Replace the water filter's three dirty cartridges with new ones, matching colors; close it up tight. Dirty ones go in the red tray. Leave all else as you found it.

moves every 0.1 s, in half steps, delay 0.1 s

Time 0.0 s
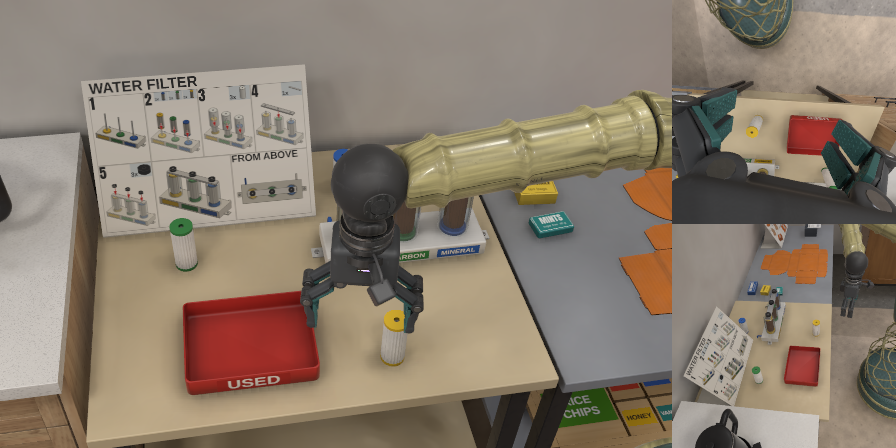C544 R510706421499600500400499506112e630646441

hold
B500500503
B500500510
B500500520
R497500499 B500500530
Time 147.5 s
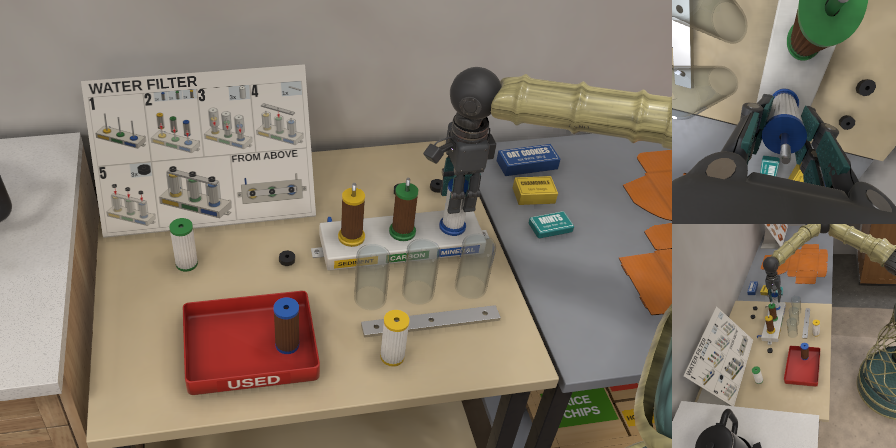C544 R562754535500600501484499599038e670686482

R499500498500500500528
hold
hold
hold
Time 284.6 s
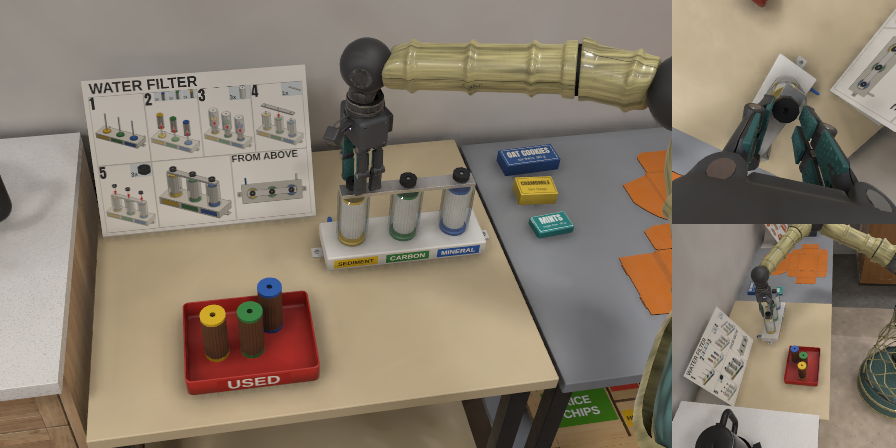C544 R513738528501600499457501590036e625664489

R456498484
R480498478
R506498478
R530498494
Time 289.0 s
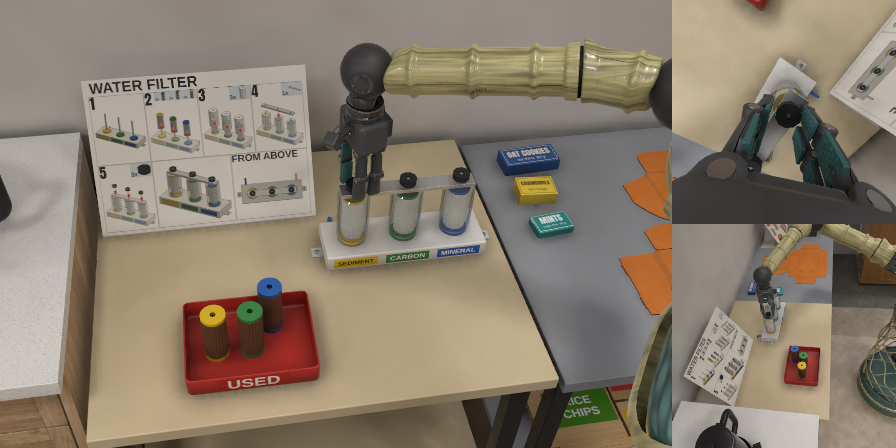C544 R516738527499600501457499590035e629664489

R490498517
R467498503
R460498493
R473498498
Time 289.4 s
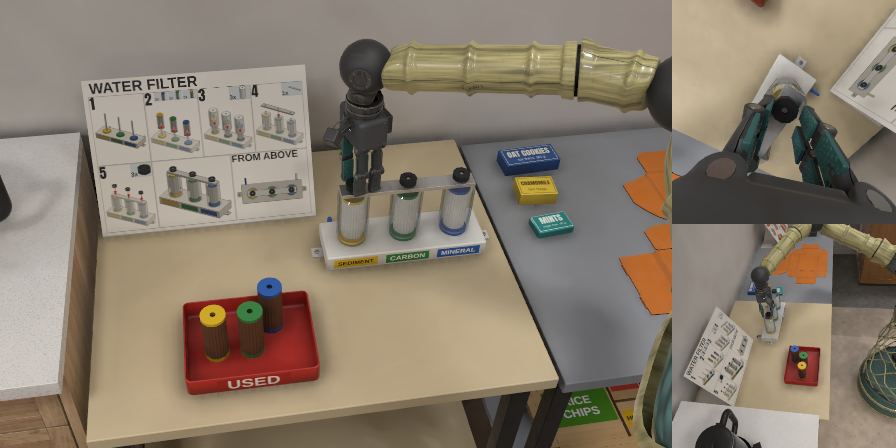C544 R514738528501600499457501590036e627664489

hold
hold
R497498508
R488498503
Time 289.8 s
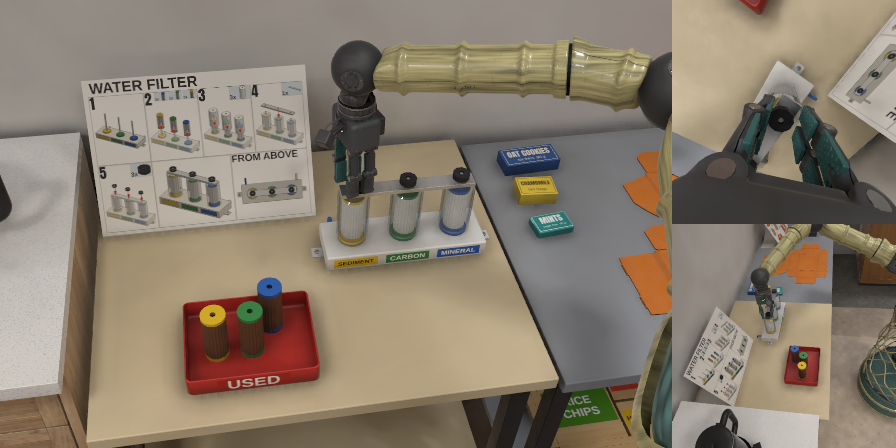C544 R512738528501600499457501590036e624664489

R472498495
R463498485
R478498475
R506498478
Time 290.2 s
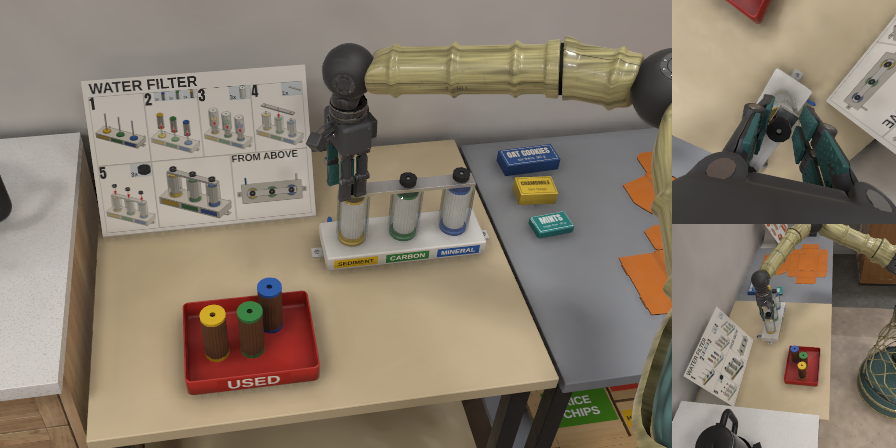C544 R507738524501600500458501591033e621662489

R533498497
R547498508
R556498513
R551498517
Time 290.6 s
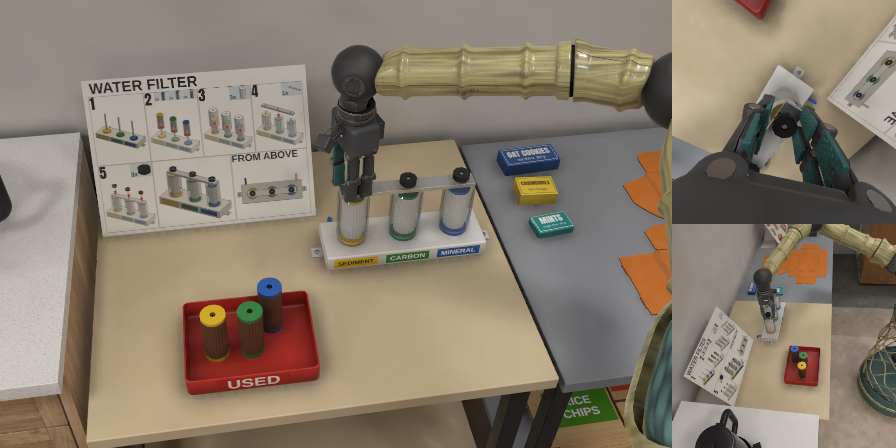C544 R513738526498600501456498590037e629664489

R531500526498504494507
R511500526
R477500501
R463500485
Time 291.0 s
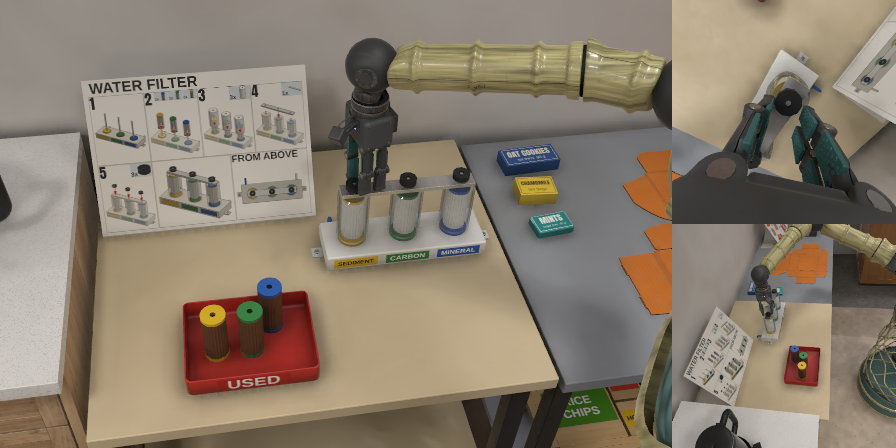C544 R517738529501600499458501591036e629665489

R471500484503500501500
R484498487
R492498492
R498498496
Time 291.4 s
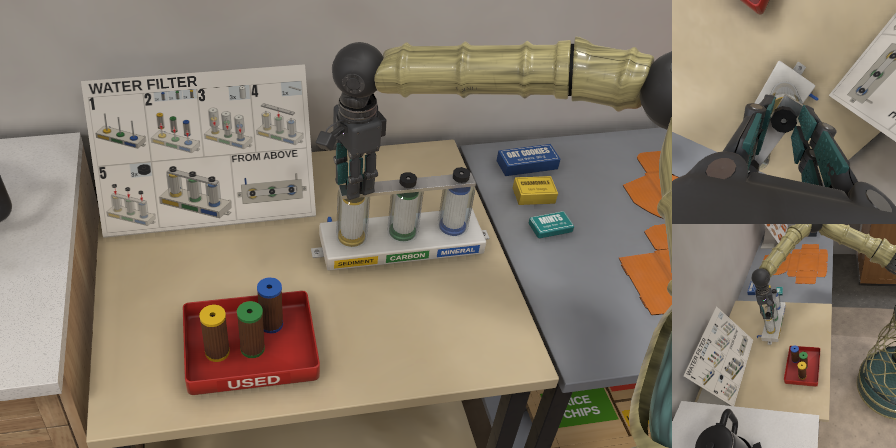C544 R512738527501600500457501591034e625663489

R502498499
R504498500
R502498499500500500483
hold
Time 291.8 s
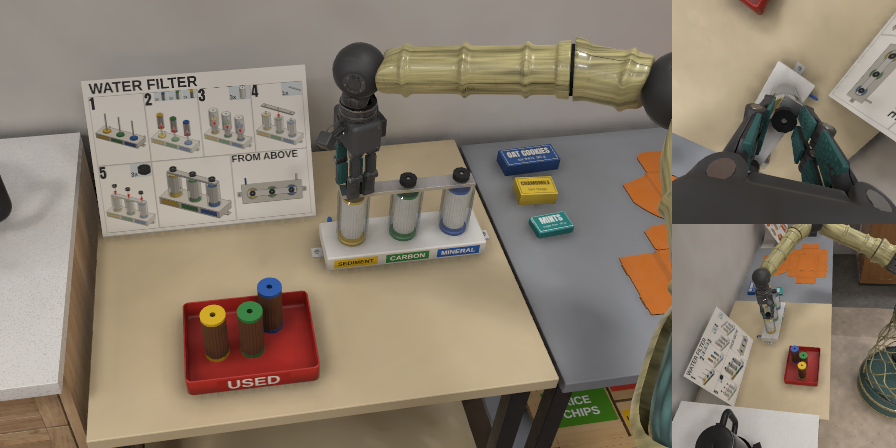C544 R512738527500600500458500591034e626663489

hold
hold
R499500498500502500500
R499500498500532500500e504504500
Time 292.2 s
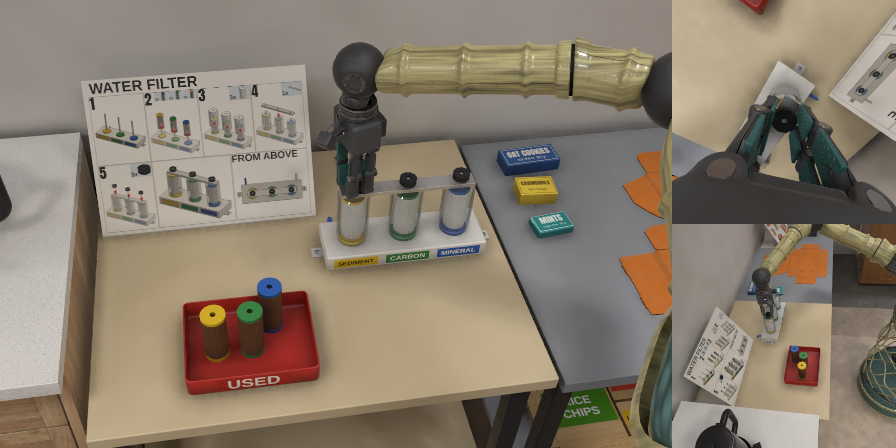C544 R512738527500600500458500591027e626663489

R499500498500568500500
R502500499500578500500
R502500499500572500500
R502500499500550500500
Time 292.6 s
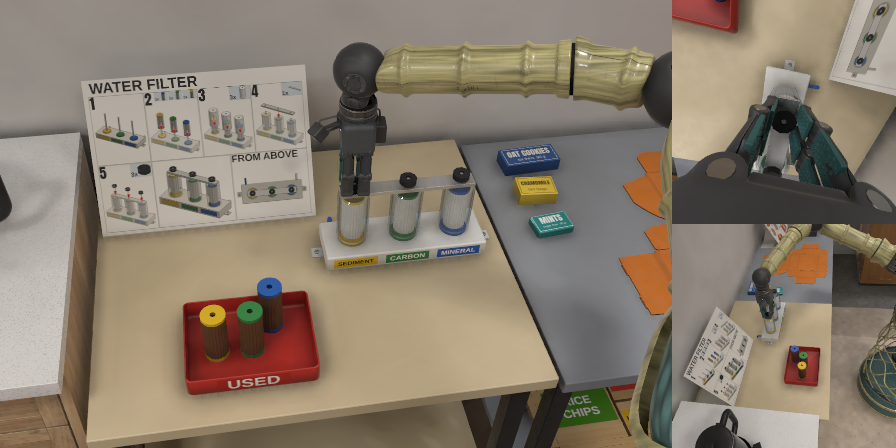C544 R512738526500600500500500600027e626663489

hold
hold
R502500499501506497519
hold
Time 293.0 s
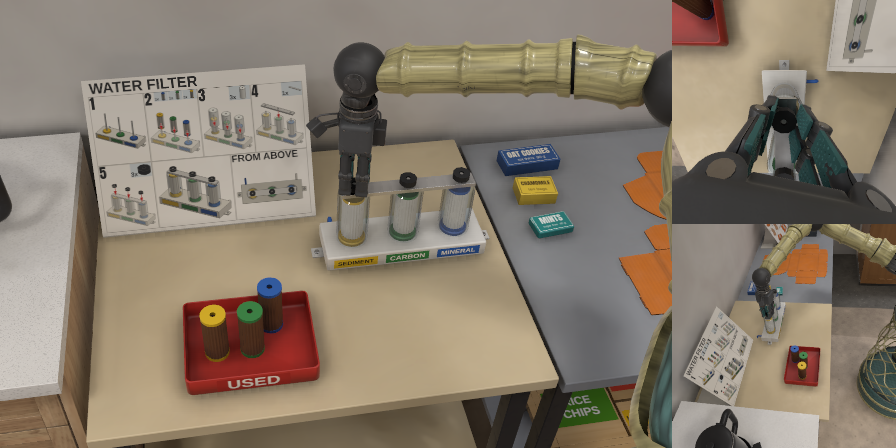C544 R512738526499600500513500599027e626662488

hold
R499498498500504500500
hold
hold
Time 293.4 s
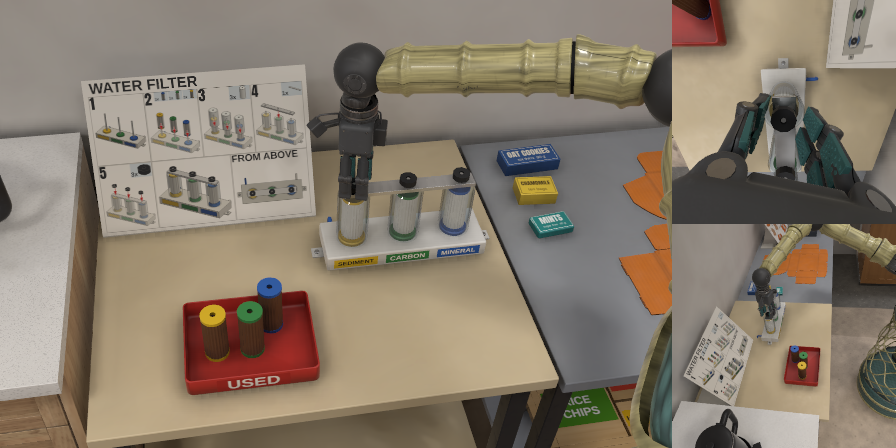C544 R512738527500600500516500599046e625662488

hold
R499476498
R499448498
R499424494
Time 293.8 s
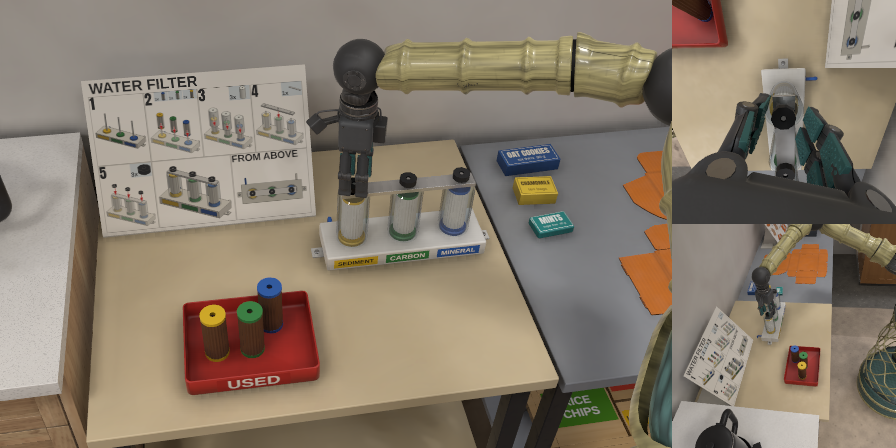C544 R512733527500600500516500599046e626660488

R502412488500500500534
R503412472
R506422454
R509436440
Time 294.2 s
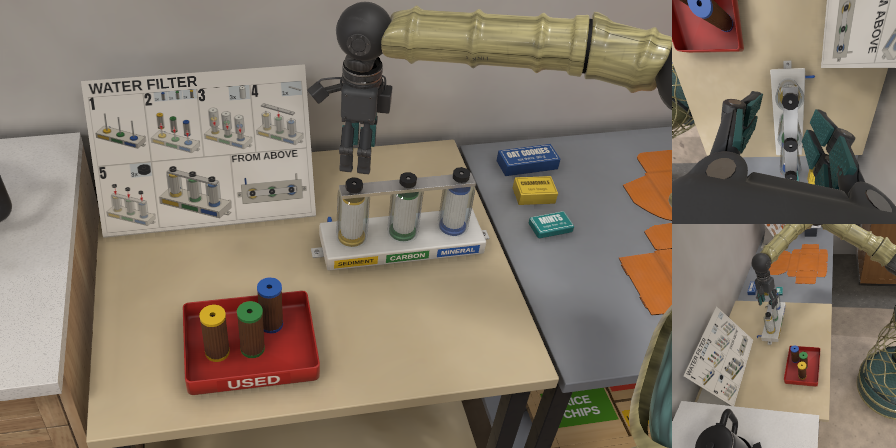C544 R513717522500600500516500599076e628655485

R509448435
R507462449
R505476465
R501488482
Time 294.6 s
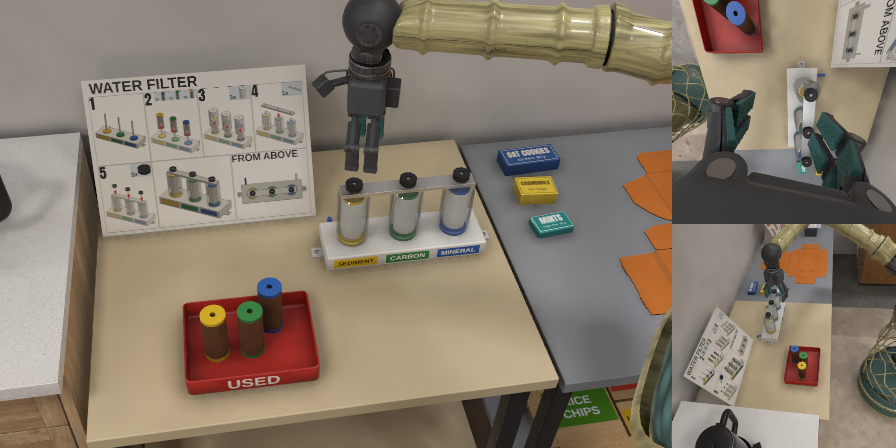C544 R515707511500600500516500599080e632650482

hold
hold
hold
hold
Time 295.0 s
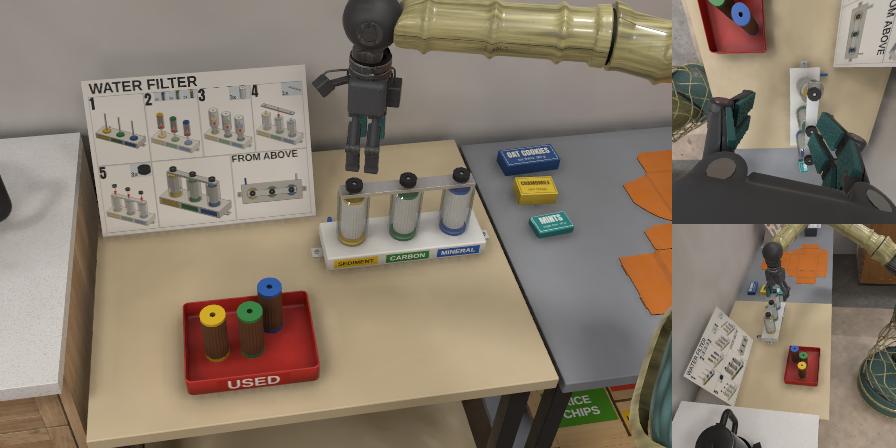C544 R515706509500600500516500599080e633649482

hold
hold
hold
hold
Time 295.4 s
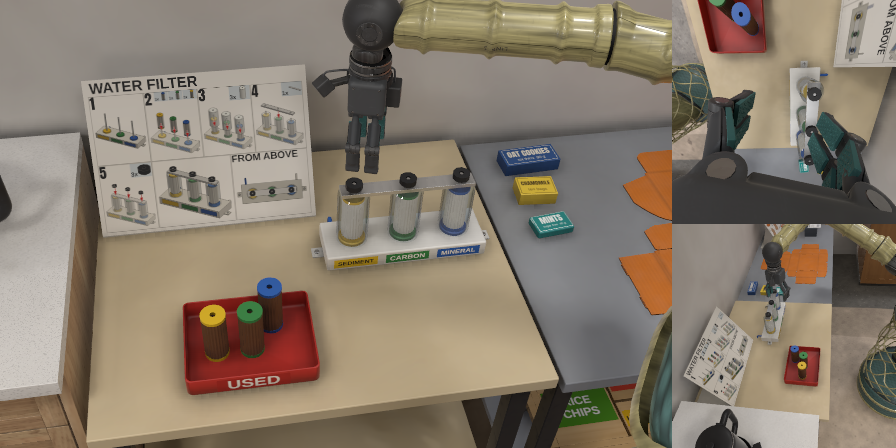C544 R515706509500600500516500599080e633649482

hold
hold
hold
hold
